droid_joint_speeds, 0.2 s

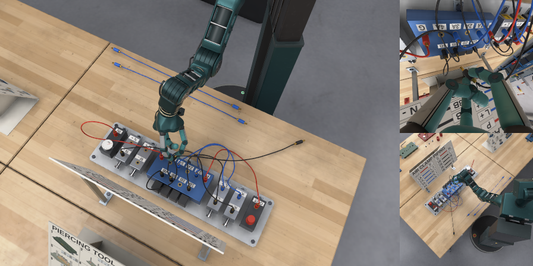R joints -62 38 89 -11 -112 -62, 321 524 173, -9 66 -74, -53 60 60, 21, tips 0 30 106, 12 7 153, -12 7 153. Torso joints 691. Base. Camera 272 968 1233, -4 -44 -90, -100 4 2

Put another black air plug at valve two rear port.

[0.04, 0.47, -1.54, 0.82, 0.53, 0.77, 0.96, 0.000, 0.000, 0.000, 0.000, 0.000, 0.000, 0.000, 0.000, 0.000, 0.000, 0.000, 0.000, 0.00]
